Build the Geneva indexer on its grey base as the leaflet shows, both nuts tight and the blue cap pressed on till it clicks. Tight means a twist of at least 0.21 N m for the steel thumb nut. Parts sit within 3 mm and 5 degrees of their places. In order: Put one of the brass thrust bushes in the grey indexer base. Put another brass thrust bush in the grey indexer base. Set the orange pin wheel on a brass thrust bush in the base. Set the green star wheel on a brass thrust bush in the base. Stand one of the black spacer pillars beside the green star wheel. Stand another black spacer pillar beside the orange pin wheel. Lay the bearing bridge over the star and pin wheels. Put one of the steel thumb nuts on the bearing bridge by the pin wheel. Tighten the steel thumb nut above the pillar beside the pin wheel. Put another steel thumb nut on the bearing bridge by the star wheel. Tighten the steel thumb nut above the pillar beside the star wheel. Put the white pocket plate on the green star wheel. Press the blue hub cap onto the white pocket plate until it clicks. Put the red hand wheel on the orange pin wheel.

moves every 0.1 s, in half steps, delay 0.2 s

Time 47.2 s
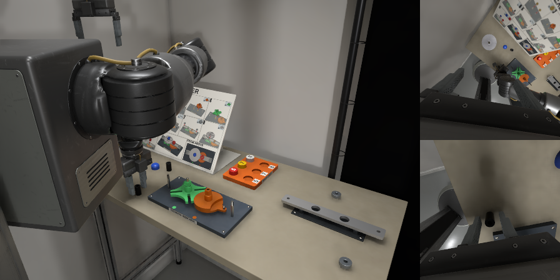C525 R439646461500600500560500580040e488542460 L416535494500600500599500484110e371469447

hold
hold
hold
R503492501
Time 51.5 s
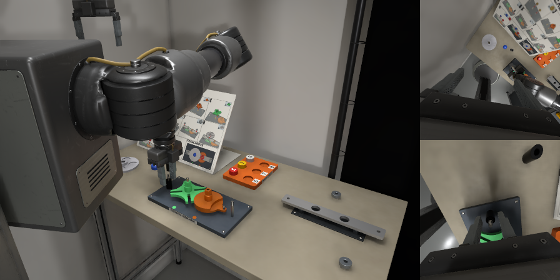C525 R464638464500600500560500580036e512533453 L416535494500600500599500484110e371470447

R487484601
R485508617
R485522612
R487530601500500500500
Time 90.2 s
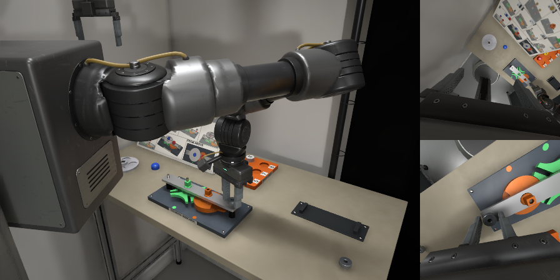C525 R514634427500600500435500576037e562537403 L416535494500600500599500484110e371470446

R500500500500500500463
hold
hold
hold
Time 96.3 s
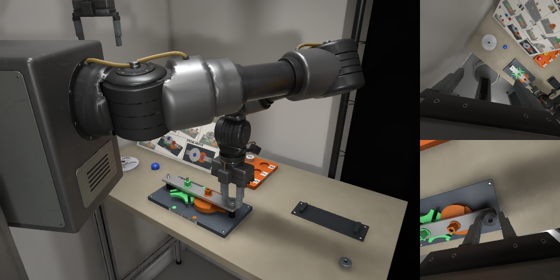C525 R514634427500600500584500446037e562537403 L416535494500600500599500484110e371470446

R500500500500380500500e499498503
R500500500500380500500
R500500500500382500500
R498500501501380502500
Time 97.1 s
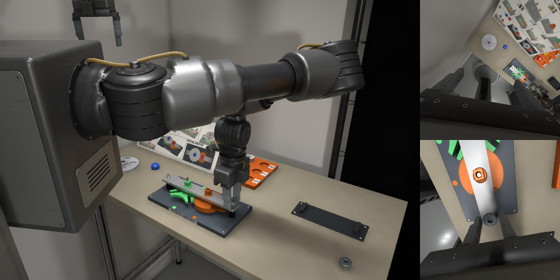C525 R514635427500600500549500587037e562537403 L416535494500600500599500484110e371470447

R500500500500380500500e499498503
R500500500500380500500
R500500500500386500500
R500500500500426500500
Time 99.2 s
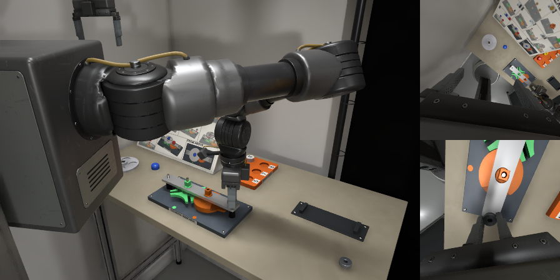C525 R514635427500600500526500597027e562537403 L416534494500600500599500484110e371470447

R498500501500620500500
R498500501500620500500e500498500 Le500502500
R498500501500620500500
R498500501500620500500
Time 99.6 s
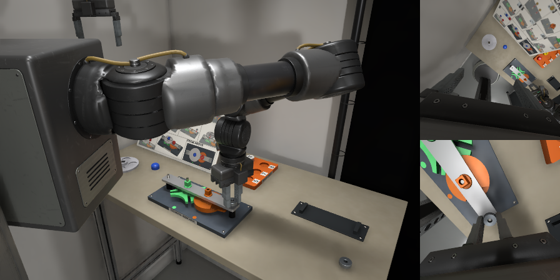C525 R514635427500600500588500548027e562537403 L416535494500600500599500484110e371469447

R498500501502620499500e500498500 Le500502500
R498500501502620499500
R498500501500618500500
R498500501500618500500e498498501
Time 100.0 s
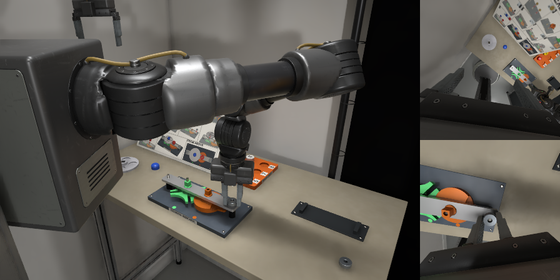C525 R514635427500600500595500469027e562537403 L416535494500600500599500484110e371470447

R498500501500620500500
R498500501500620500500
R498500501500622500500e499498498
R500500500500618500500
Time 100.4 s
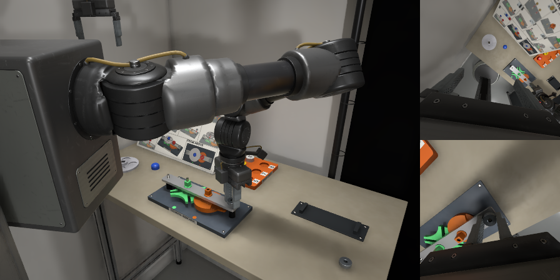C525 R514635427500600500543500410027e561536403 L416535494500600500599500484110e371470447

R500500500500618500500
R500500500500620500500e499500498
R500500500500622500500
R500500500500620500500
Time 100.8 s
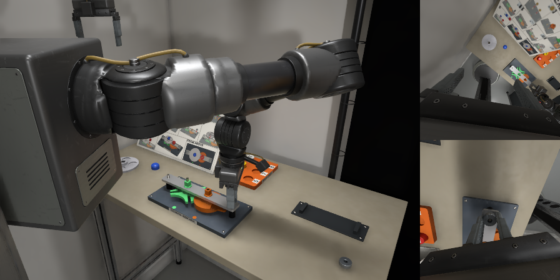C525 R514635427500600500464500407027e562537403 L416535494500600500599500484110e371470447

R500500500500620500500e499496503 Le499500498
R500500500500620500500
R500500500500620500500
R498500501500612500500
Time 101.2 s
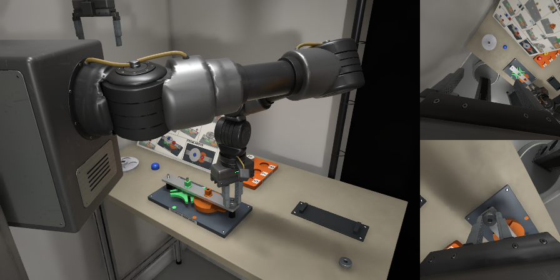C525 R514635427500600500407500463027e561536403 L416535494500600500599500484110e371470447

R498500501500574500500
hold
R498500501500506500500
hold
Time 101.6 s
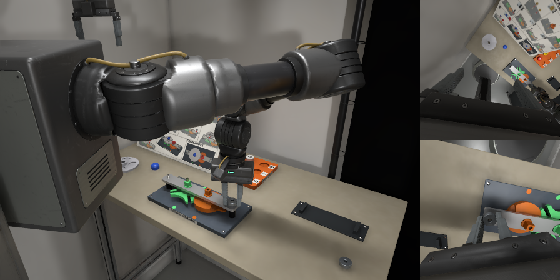C525 R514635427500600500403500524027e562537403 L416535494500600500599500484110e371470447

hold
R498500501500500500510
hold
hold
R499500498
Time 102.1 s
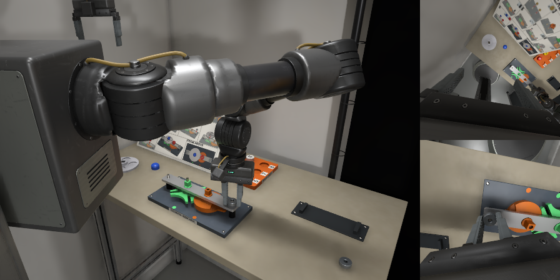C525 R514635427500600500403500525027e562537403 L416535494500600500599500484110e371470447

R499498498500476500500e500494500
R501498497500432500500
R500498500500396500500
R500500500500384500500e499498503
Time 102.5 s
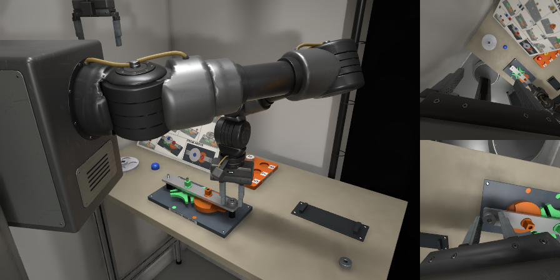C525 R514635427500600500402500521037e561536403 L416535494500600500599500484110e371470447

R500500500500382500500
R500500500502382499500
R500500500500382500500
R500500500500380500500e499500503
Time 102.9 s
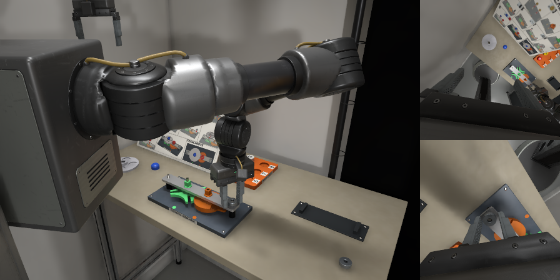C525 R514635427500600500414500449037e561536403 L416535494500600500599500484110e371470447

R500500500500380500500
R500500500500380500500
R500498500500382500500e500498500
R500498500500382500500
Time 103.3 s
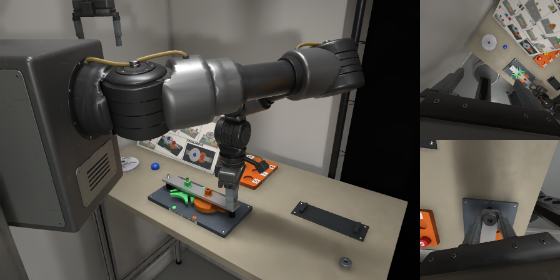C525 R514635427500600500478500402037e562536403 L416535494500600500599500484110e371470447

R499498498500382500500
R500500500500380500500e499500503
R500500500500382500500
R500500500500382500500
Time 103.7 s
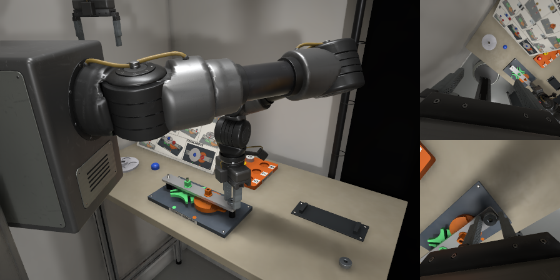C525 R514634427500600500556500417037e562537403 L416535494500600500599500484110e371470447

R498500501500382500500e500500500
R500500500500380500500 Le499498498
R500498500500380500500
R500498500501380502500
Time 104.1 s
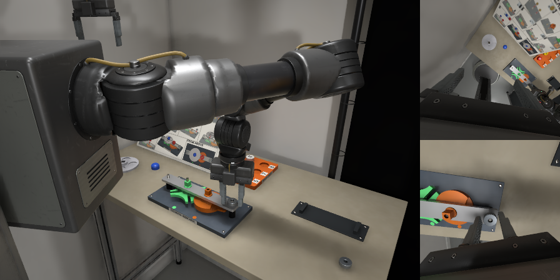C525 R514635427500600500598500482037e561537403 L416535494500600500599500484110e371470447

R499500498501382502500
R500500500500380500500
R500500500500380500500e499498503
R500500500500382500500
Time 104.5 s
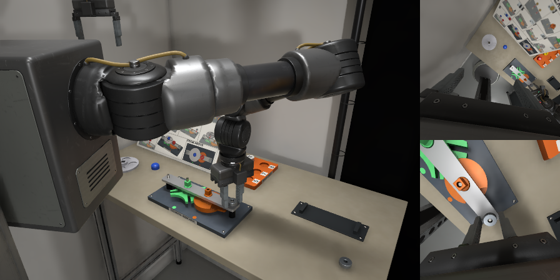C525 R514634427500600500580500560037e562537402 L416535494500600500599500484110e371470447

R500498500500380500500
R499500498500382500500e500500500
R499500498500380500500
R500500500500380500500
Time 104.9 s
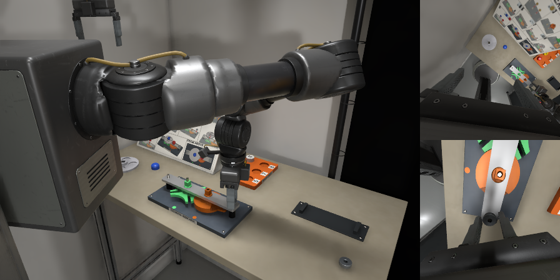C525 R514634427500600500513500599037e562537402 L416535494500600500599500484110e371470447

R500498500500406500500
R500500500500450500500
hold
R498500501500498500500
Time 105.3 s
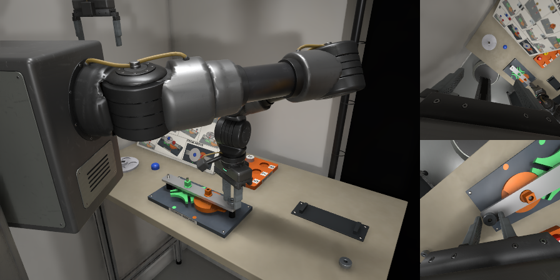C525 R514634427500600500440500580037e562537402 L416535494500600500599500484110e371470446

R498498501500500500463
hold
hold
hold
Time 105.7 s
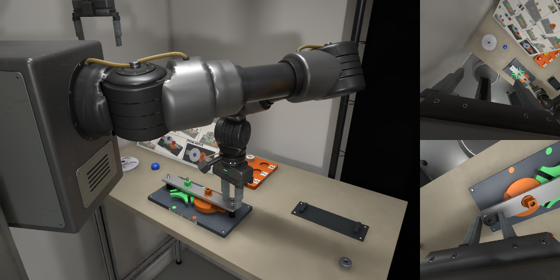C525 R514634427500600500434500575037e562538402 L416535494500600500599500484110e371470446

hold
hold
R500500500500522500500e499496503
R500500500500564500500
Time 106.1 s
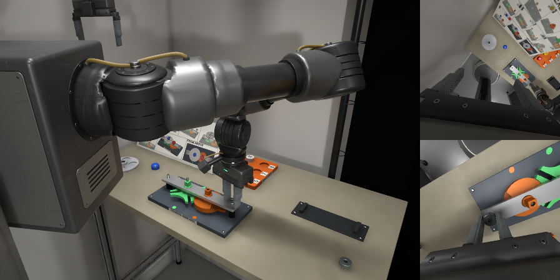C525 R514634427500600500434500575027e562537402 L416535494500600500599500484110e371470446

R500500500500596500500
R500500500500610500500e498496501
R500500500500610500500
R500500500500610500500
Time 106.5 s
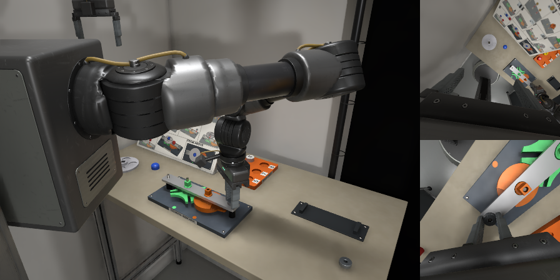C525 R514634427500600500474500597027e562537402 L416535494500600500599500484110e371470447

R500500500500612500500
R500500500500614500500e499500503
R500500500500612500500
R500500500500612500500
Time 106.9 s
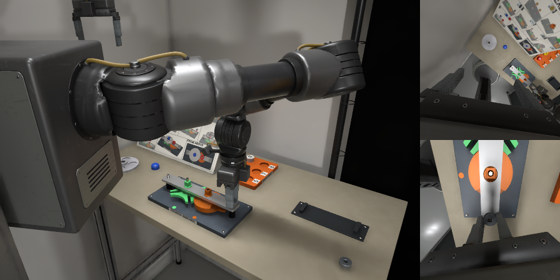C525 R514634427500600500548500588027e562537402 L416535494500600500599500484110e371470446

R500500500500612500500e497496503
R500500500500612500500
R500500500500612500500
R500500500500612500500
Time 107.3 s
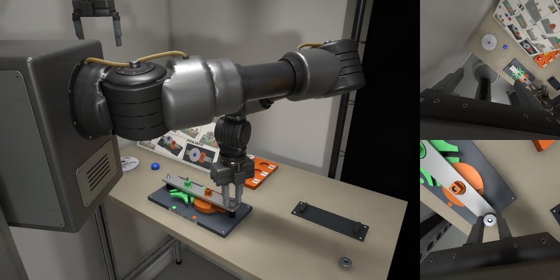C525 R514634427500600500595500531027e562537402 L416535494500600500599500484110e371470447

R498500501500612500500e499500503
R498500501500612500500
R498500501500612500500
R497500499500610500500e497496503
